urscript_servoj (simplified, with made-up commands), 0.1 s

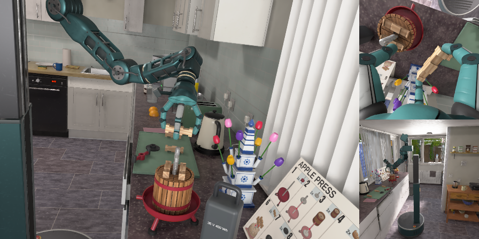R joints 38 49 68 -43 -100 -120, 457 -407 1131, -4 -5 -100, 40 91 -7, 102, tips 0 -58 153, 52 30 152, -52 30 152. Torso joints 836. Base. Camera 167 -1250 1452, 31 90 -30, 95 -29 12
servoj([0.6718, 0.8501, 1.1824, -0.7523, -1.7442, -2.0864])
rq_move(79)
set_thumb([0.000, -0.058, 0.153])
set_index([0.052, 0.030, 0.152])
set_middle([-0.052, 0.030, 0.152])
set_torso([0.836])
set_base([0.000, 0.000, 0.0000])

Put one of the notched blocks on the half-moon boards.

servoj([0.7494, 0.9518, 1.0586, -0.7146, -1.6654, -2.1416])
rq_move(105)
set_index([0.041, 0.023, 0.152])
set_middle([-0.040, 0.023, 0.151])
set_base([0.000, 0.000, -0.0003])
